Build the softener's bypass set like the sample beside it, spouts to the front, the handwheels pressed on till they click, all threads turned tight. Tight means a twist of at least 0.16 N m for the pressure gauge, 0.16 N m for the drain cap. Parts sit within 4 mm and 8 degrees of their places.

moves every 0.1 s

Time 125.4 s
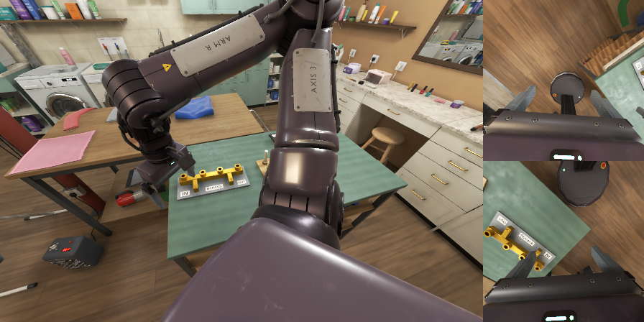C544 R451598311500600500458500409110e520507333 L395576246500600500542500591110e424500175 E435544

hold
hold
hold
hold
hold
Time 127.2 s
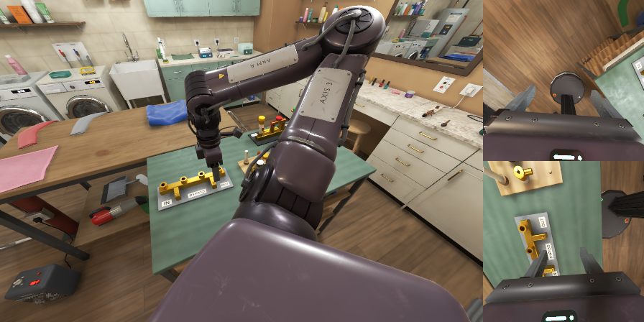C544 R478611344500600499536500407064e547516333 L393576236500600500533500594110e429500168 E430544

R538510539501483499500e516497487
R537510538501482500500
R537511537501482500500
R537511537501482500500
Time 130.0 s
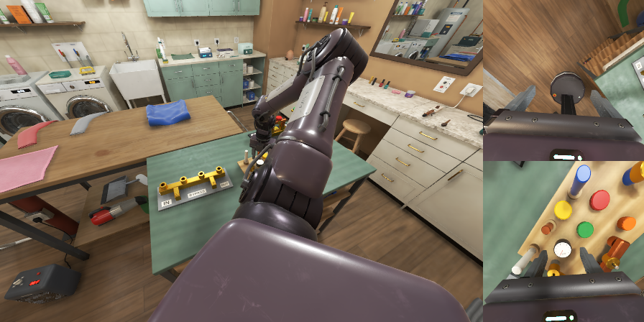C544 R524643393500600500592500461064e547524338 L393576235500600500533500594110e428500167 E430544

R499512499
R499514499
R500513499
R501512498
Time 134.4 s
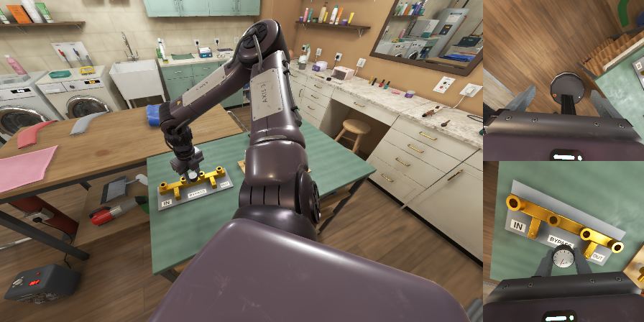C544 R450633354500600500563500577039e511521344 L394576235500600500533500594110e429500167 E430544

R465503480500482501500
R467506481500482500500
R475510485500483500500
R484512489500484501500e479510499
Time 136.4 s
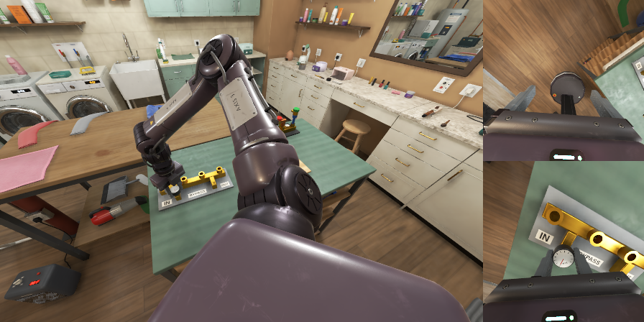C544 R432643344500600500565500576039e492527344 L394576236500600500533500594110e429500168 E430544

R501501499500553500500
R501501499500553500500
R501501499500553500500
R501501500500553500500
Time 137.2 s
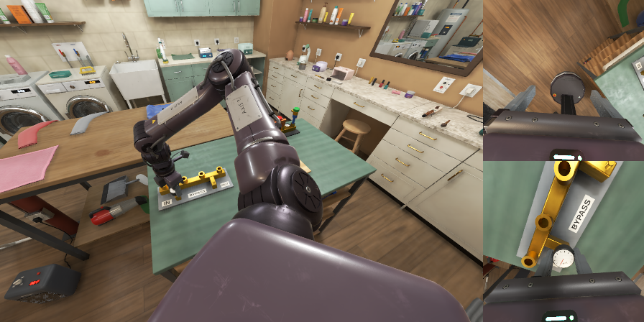C544 R432643344500600500580500440039e495533348 L394576236500600500533500594110e429500168 E430544

R502500499500553500500e496501499
R502500499500553500500
R502500499500552500500e495499498
R502500499500552500500
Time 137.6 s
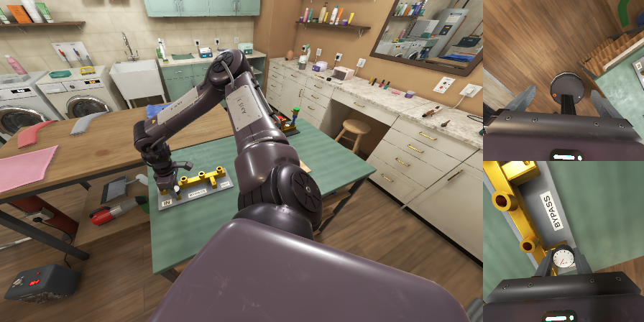C544 R432643344500600500503500400039e496533347 L394576236500600500533500594110e429500168 E430544

R502500499500552500500e495499498
R502500499499552500500
R502500499500549500515
R502500499500530500500
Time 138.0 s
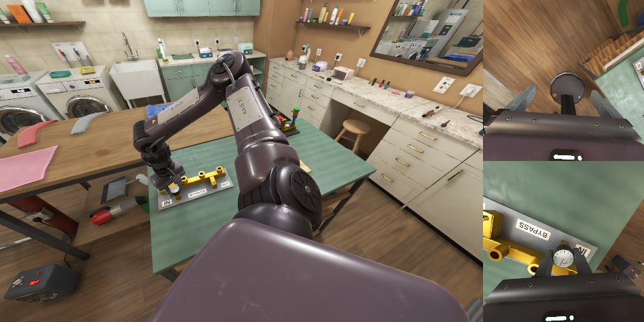C544 R432643344500600500435500424039e496534348 L394576236500600500533500594110e429500168 E430544

R502500499499510500500
hold
hold
hold
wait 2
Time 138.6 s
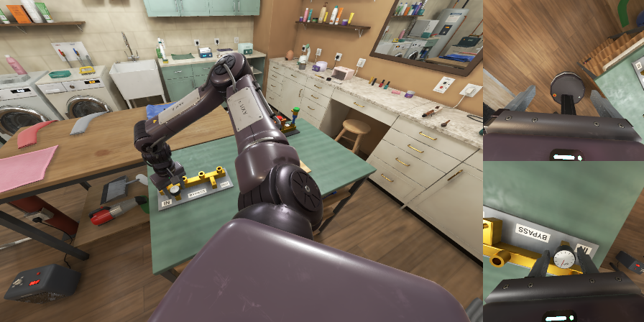C544 R432644344500600500432500426054e496535348 L394576236500600500533500594110e429500167 E430544

R500499499500479500500
R500499499500457500500
R500499499501449500500
R501499499501449500500
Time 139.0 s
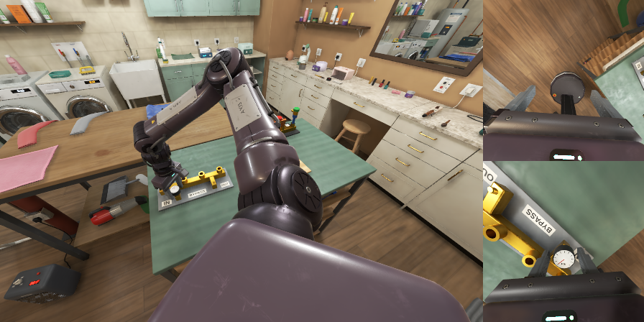C544 R432644344500600500478500403054e494532346 L394576236500600500533500594110e429500167 E430544

R501498498500449500500
R501499498500449500500
R501499499500449501500
R501499499500449500500
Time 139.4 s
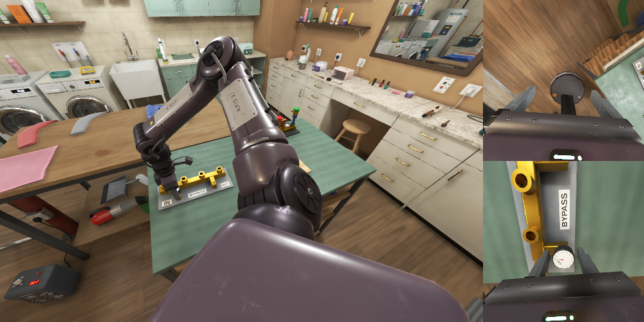C544 R432644344500600500545500411054e492527344 L394576236500600500533500594110e429500167 E430544

R501499499500449500500
R501499499500450500500e494496496
R501499499500450500500e498501500
R501499499500449500500e497501499
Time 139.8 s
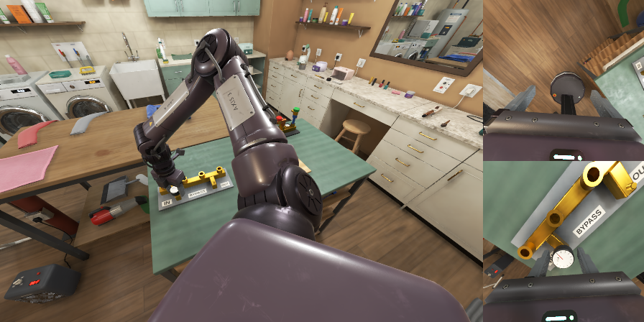C544 R432644344500600500597500477054e491525342 L394576236500600500533500594110e429500168 E430544

R500499499500449500500e498502500
R500498499500449501500e497501499
R501499499500449501500e497500499
R501499499500449500500e497502500
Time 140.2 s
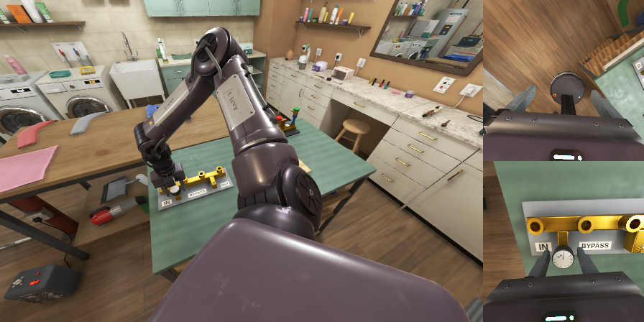C544 R432643344500600500590500544054e491524342 L394576236500600500533500594110e429500167 E430544

R501499499500449500500e496501499
R501499499500449500500e498502500
R501499498501449501500
R501499499500450501500e496500499
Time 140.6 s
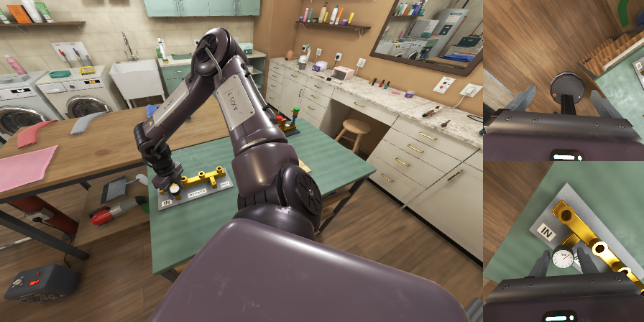C544 R432644344500600500533500595054e490524341 L394576236500600500533500594110e429500167 E430544

R500498499500449500500e497501500
R501499499500449500500e497502500
R501499499500449500500e497502500
R501499499500449500500e496501499
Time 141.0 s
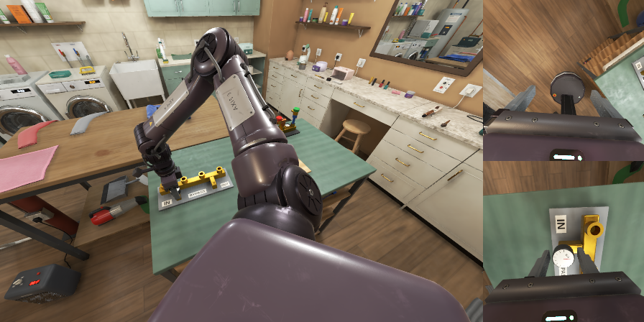C544 R432644344500600500448500585054e490524342 L394576236500600500533500594110e429500167 E430544

R501499499500449500500e497502499
R500499498500449500500e497501499
R500499498500450500500e496501499
R501499499500453500460
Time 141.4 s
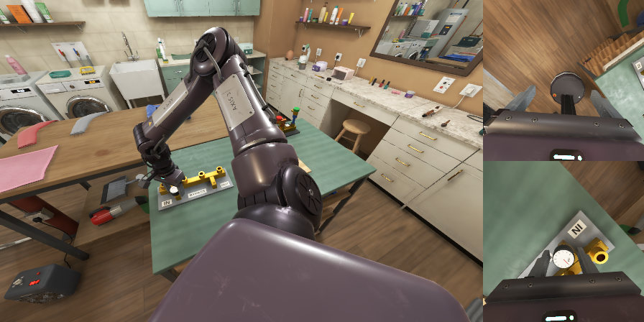C544 R432644344500600500403500524054e490524341 L394576236500600500533500594110e429500167 E430544

R501498499500471500460
R501498499500490500460
hold
R501499499500500501460
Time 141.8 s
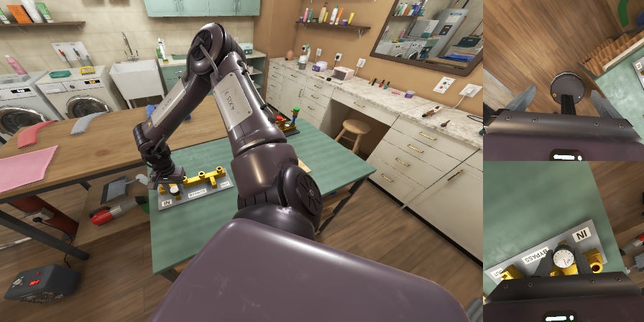C544 R432643344501600500400501498040e489522340 L394576236500600500533500594110e429500167 E430544

R501499499500501501490
R501499499500501500490
R501499499500500500490
hold
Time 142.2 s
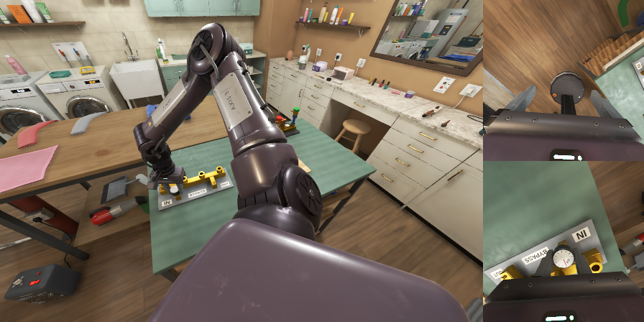C544 R432643344500600500400500498039e489522340 L394576236500600500533500594110e429500167 E430544

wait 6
R502499499
hold
hold
R502499499500522500500
R502499499500543500500
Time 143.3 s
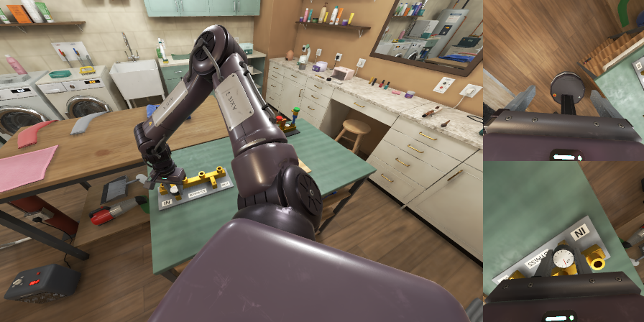C544 R432643344500600500401500511039e490523341 L394576236500600500533500594110e429500167 E430544

R502499499500550500500e507514510
R502498499500551500500
R502498499500551500500
R502498499500551500500
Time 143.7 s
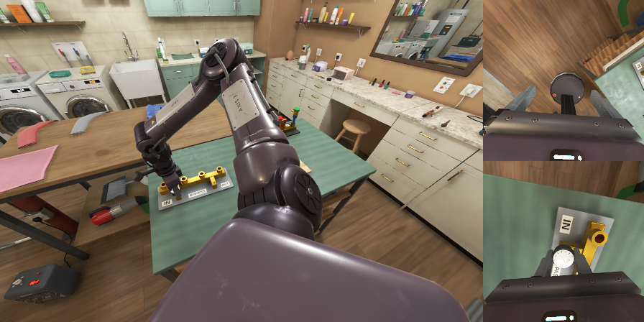C544 R432644344500600500445500583039e494528345 L394576236500600500533500594110e430500167 E430544

R502498499500551500500
R502498499500551499500e503513506
R502498499500551499500
R502498499500551500500e497503500
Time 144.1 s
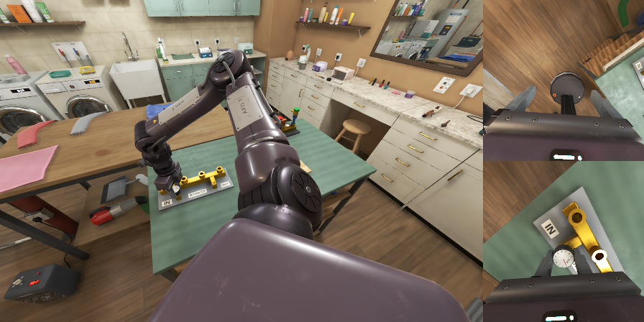C544 R432644344500600500510500600039e497533348 L394576236500600500533500594110e430500167 E430544

R502498499500550500500
R502498499500550499500e495499498
R502498499500551499500
R502498499500551500500e496499499
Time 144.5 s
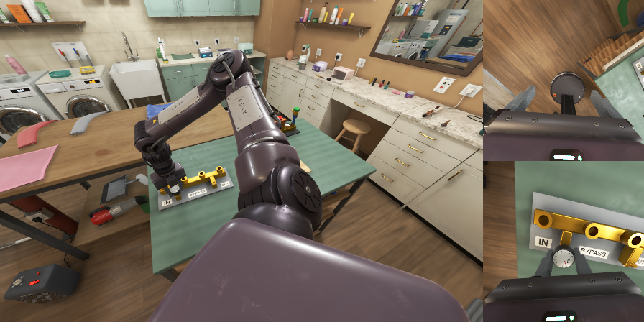C544 R432643344500600500577500564039e496533348 L394576236500600500533500594110e430500167 E430544

R502498500500551500500
R502498500500551500500e496498498
R502498500500551500500
R502498500500550500500e496499498
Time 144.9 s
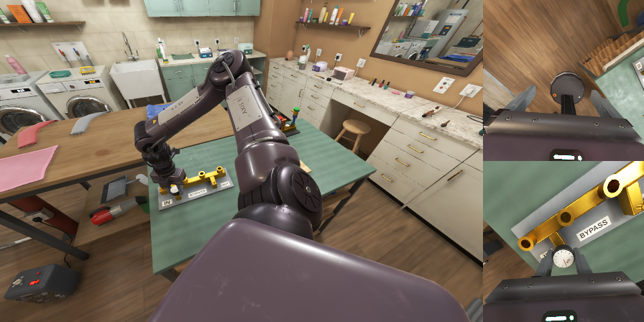C544 R432644344500600500600500492039e496533348 L394576236500600500533500594110e430500167 E430544

R502498500500550500500
R502498500500551500500e496500499
R502498500500551500500
R503498499500551500500e497499499
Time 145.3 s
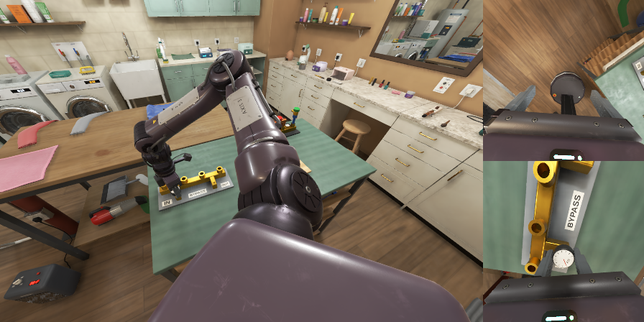C544 R432644344500600500558500418039e496534348 L394576236500600500533500594110e430500167 E430544

R503498499500551500500e496498498
R503498499500551500500e496498498
R503498499500551500500
R503497499500551500500e498502500
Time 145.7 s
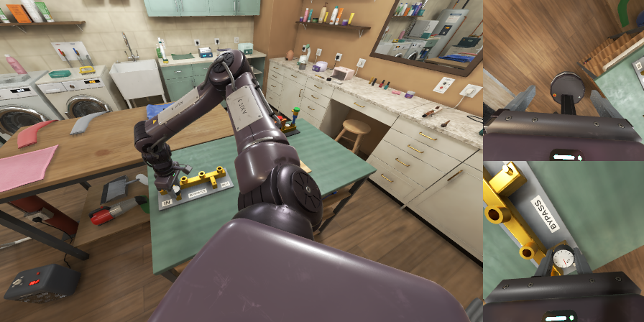C544 R432644344500600500493500400039e496533348 L394576236500600500533500594110e430500167 E430544

R503497499500551500500e496498498
R503497499500547500515
R503497499500529500500
R503497499500510500500
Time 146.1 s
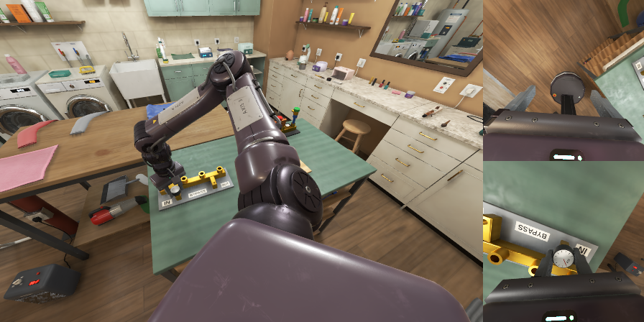C544 R432644344500600500434500425039e497534348 L394576235500600500533500594110e430500167 E430544

hold
hold
hold
hold
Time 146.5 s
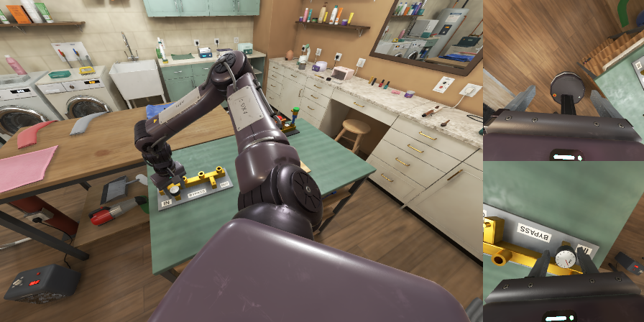C544 R432643344500600500434500425054e496534348 L394576236500600500533500594110e429500167 E430544

hold
hold
R500499499
R501499499500488500500
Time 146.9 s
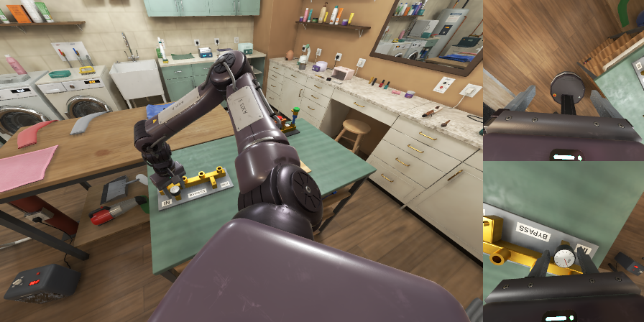C544 R432643344500600500436500423054e496534348 L394576236500600500533500594110e429500167 E430544

R501499499500468500500
R500499499500454500500
R500499499500450500500
R501499498500449500500
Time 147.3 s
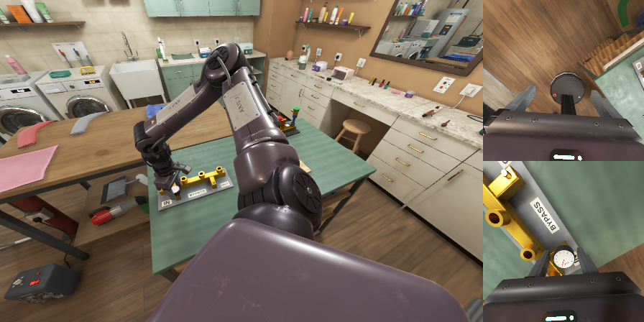C544 R432643344500600500500500400054e494530346 L394576236500600500533500594110e429500167 E430544

R501498499500449500500
R501498499500449500500
R501499499500449501500
R501499499500450501500
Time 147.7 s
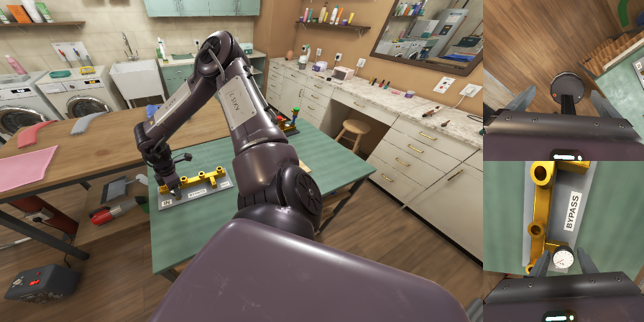C544 R432643344500600500563500423054e492525343 L394576236500600500533500594110e429500167 E430544

R501498499501450500500e494496496
R501499498501449500500e496500499
R501500499500449500500e496501499
R501499499500449500500e498502500
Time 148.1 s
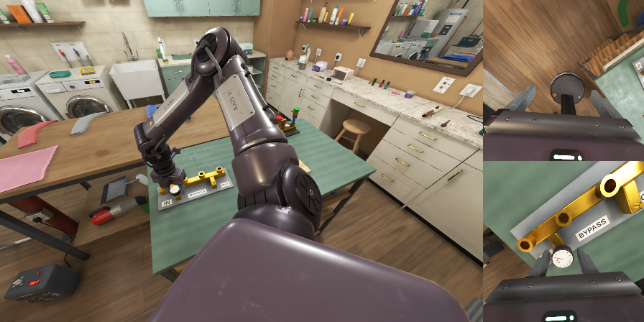C544 R432644344500600500600500499054e491524342 L394576236500600500533500594110e429500167 E430544

R501499499500450500500e497501499
R500499499500450500500e497501500
R500498499500449500500e498501500
R501499499500449500500e497501499
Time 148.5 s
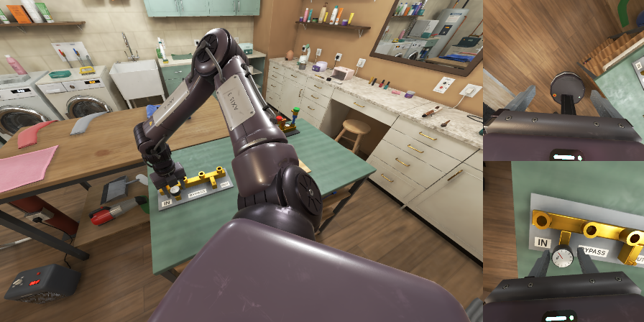C544 R432644344500600500578500562054e491524342 L394576236500600500533500594110e429500167 E430544

R501499499500449501500e498502500
R501499498500449501500e497500499
R501499498500450500500e498501500
R501499499500450500500e497502500
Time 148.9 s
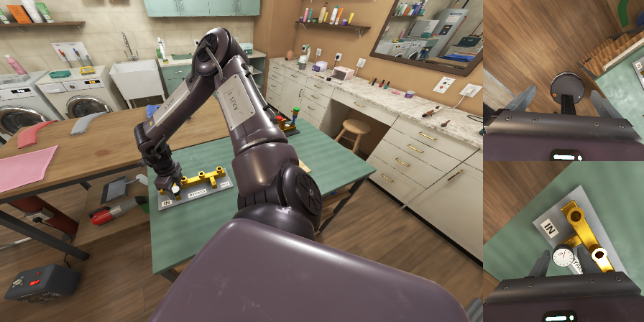C544 R432644344500600500503500600054e491524342 L394576236500600500533500594110e429500167 E430544

R501499499500449500500e497501499
R500498499500449500500e496500498
R501499499500449500500e496499498
R501499499500449501500e497501500
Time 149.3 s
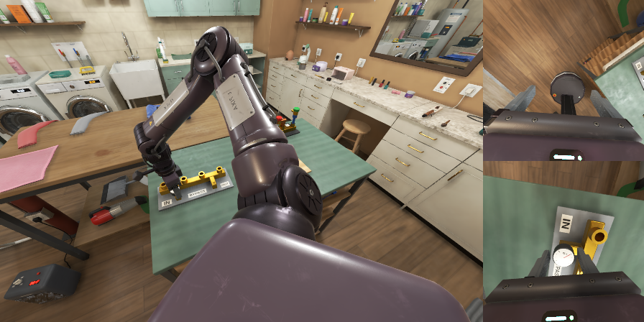C544 R432643344500600500431500573054e490524342 L394576236500600500533500594110e429500167 E430544

R501499499500449500500e497500499
R501499499500449500500e496502499
R500499499500450500500
R500499499500461500460
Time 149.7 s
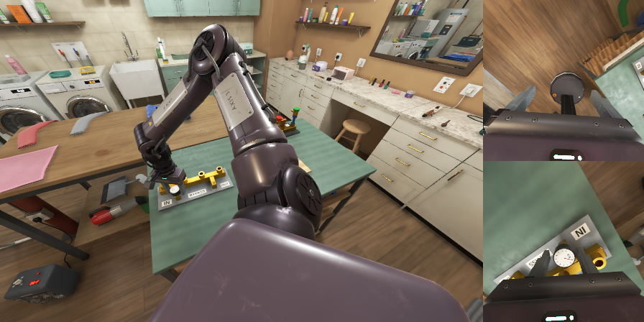C544 R432644344501600500400501506054e490523341 L394576236500600500533500594110e429500167 E430544

R501499498500482500460
R501500498500496501460
R501500499500500501460e500504502
R502499499500500500461e499504502
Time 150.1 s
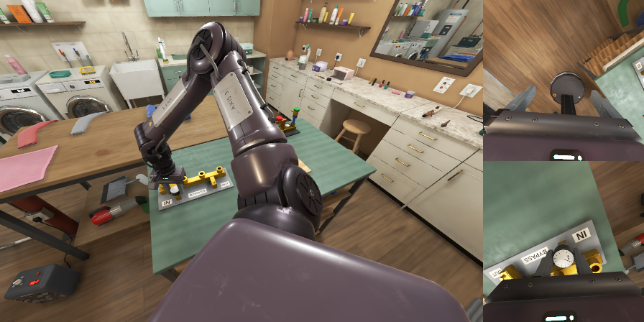C544 R432644344500600500400500496039e489522340 L394576236500600500533500594110e429500168 E430544

hold
hold
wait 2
R502499499500522500500
R502499499500544500500
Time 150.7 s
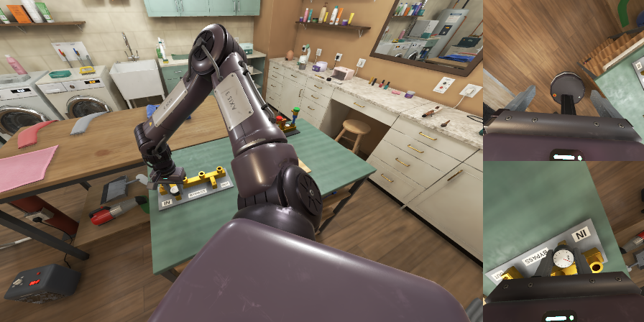C544 R432644344500600500400500501039e490523341 L394576236500600500533500594110e429500167 E430544

R502499499500551499500
R502499499500552499500
R502499499500552500500
R502499499500551500500e505515508
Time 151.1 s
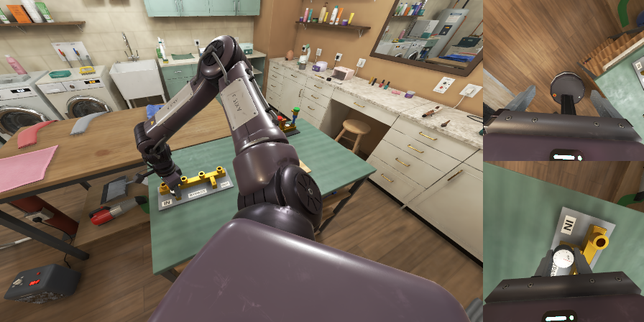C544 R432644344500600500429500570039e493528344 L394576236500600500533500594110e429500167 E430544

R502499499500551499500
R503499499500551499500
R503499499500551500500
R503499499500551499500e498505501
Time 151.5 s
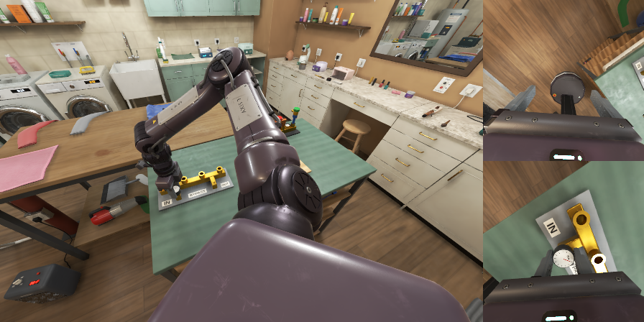C544 R432644344499600500509500600039e496533347 L394576236500600500533500594110e430500167 E430544

R502499499500551499500
R502499499500551500500e496499499
R502499499500551500500
R502499499499551500500e496498498
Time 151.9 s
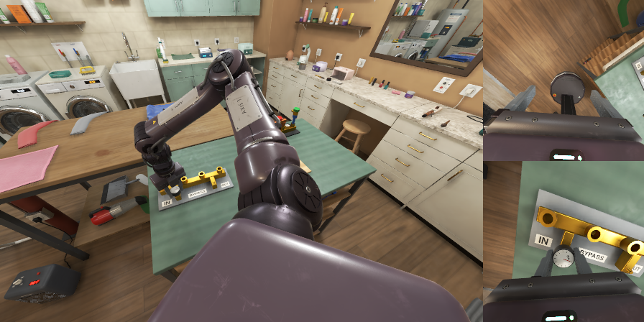C544 R432644344500600500576500565039e496534348 L394576236500600500533500594110e429500167 E430544

R502499499499551500500
R502499499500550500500e497499499
R502499499500551500500
R502499499500551500500e496501499
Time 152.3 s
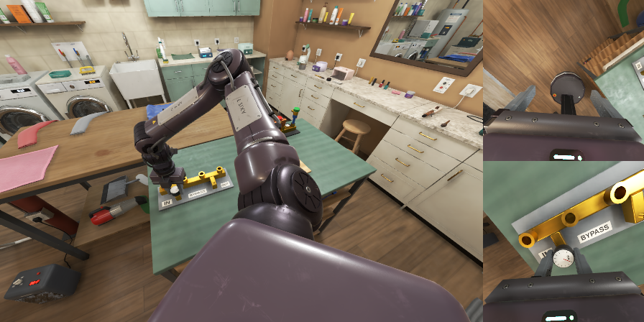C544 R432644344500600500600500492039e496534348 L394576236500600500533500594110e429500167 E430544

R502499499500551500500
R502499499500551500500e497499499
R502498499500551500500e496498498
R502498499500551500500e496498498
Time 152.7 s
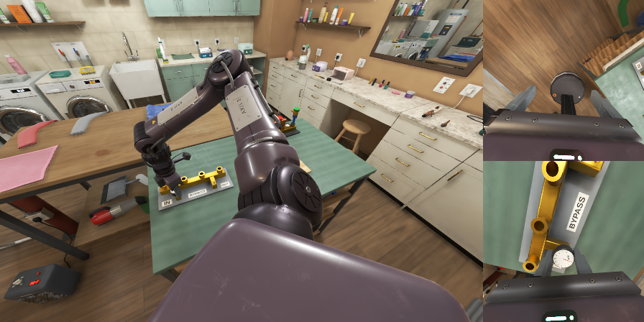C544 R432644344500600500572500431039e496533347 L394576236500600500533500594110e429500167 E430544

R502498499500551500500
R502498499500550500500e497502500
R502498499500550500500e496498498
R502498499500551500500
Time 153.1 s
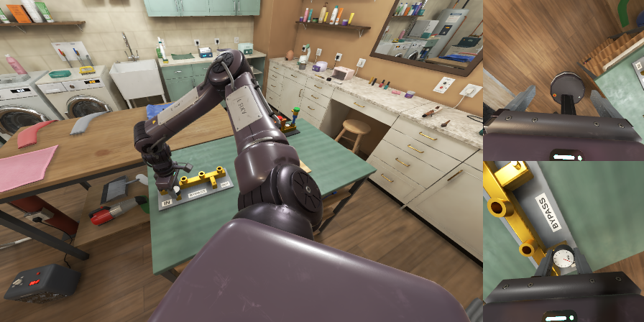C544 R432644344500600500503500400039e496533347 L394576236500600500533500594110e430500167 E430544

R502498499500551500500e497500499
R502498499500547500515
R502498499500529500500
R502498499500510500500
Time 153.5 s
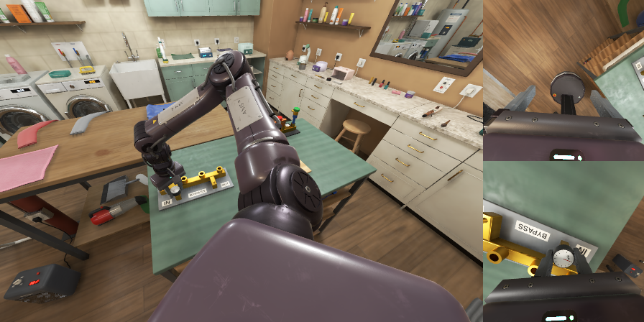C544 R433644344500600500435500424044e496534348 L394576236500600500533500594110e430500167 E430544

R501498499
hold
R500499499500500500500
hold
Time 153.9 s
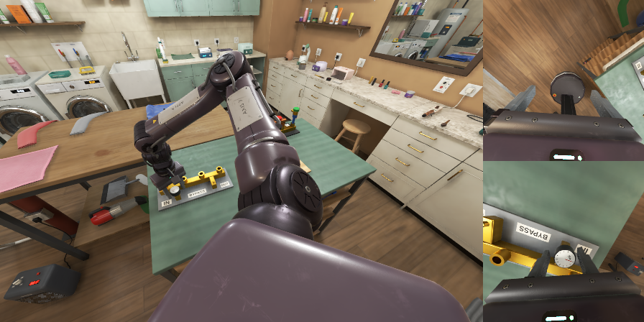C544 R432644344500600500434500425054e496534348 L394576236500600500533500594110e429500167 E430544

hold
hold
R501499499500478500500
R501499499500457500500
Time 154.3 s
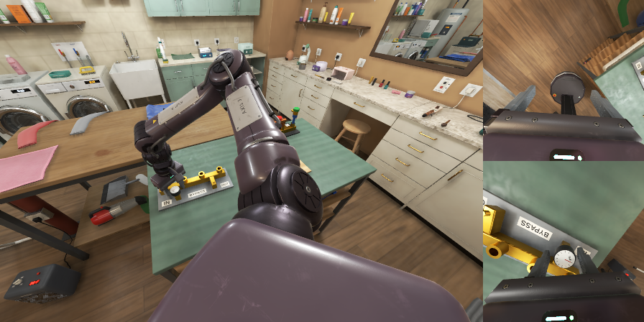C544 R432644344500600500453500412054e496533347 L394576236500600500533500594110e429500167 E430544

R500499498500450500500
R500499498500449501500
R501498499500449501500
R501498499501449500500
